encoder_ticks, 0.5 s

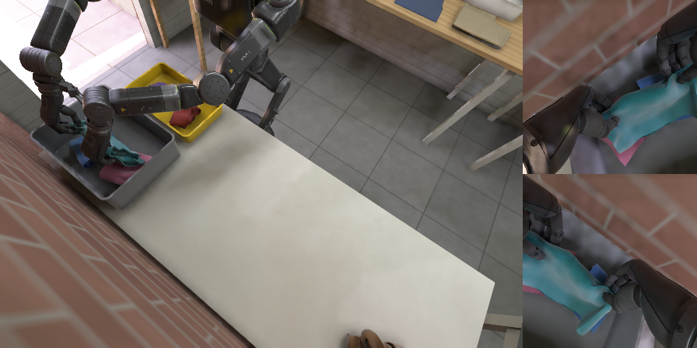R joints 89 16 -107 46 96 -51 28, 658 -124 133, -23 10 -97, 97 12 -21, 5, tips 15 39 124, 23 59 125, 3 59 125, -12 56 122, -28 54 109. L joints 65 -1 -42 46 30 -76 34, 646 29 133, -21 -13 -97, -98 -1 22, 5, tips 22 -40 123, 22 -60 125, 4 -59 124, -12 -58 120, -27 -57 109. Torso joints 350. Base. Camera 673 650 892, -36 -23 -90, -65 76 7
3056,2231,827,2576,3142,1472,2361,5,15,39,124,23,59,125,3,59,125,-12,56,122,-28,54,109,2791,2040,1570,2566,2392,1181,2431,5,22,-40,123,22,-60,125,4,-59,124,-12,-58,120,-27,-57,109,350,0,0,2048

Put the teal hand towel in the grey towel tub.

3014,2177,849,2454,3155,1498,2291,0,19,71,107,20,41,117,4,48,121,-12,52,120,-28,54,109,2832,2027,1488,2450,2458,1288,2422,0,20,-69,108,20,-42,118,5,-51,121,-12,-57,120,-27,-57,109,351,0,0,2048
